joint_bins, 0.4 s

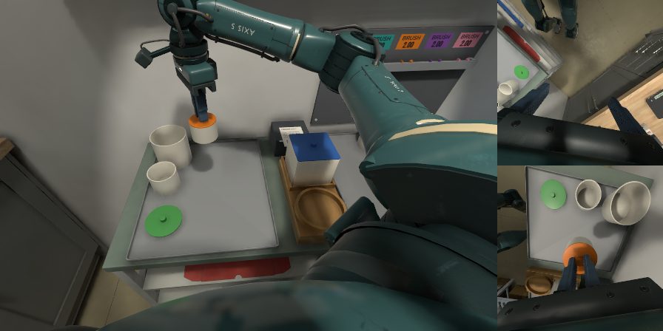R joints 91 46 -76 89 -90 105 -37, 505 -258 1098, -1 0 -100, 98 -18 -1, 14. L joints 151 59 -113 110 -51 109 -129, 331 279 1272, 0 0 -100, 0 100 0, 110. Torso joints 447. Base. Head -40 45. Camera 91 -53 1377, 54 -46 -71, -65 -76 0

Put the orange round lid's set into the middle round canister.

130 75 115 77 121 114 130 1 129 126 129 125 130 130 128 255 123 128 128 128 128 128
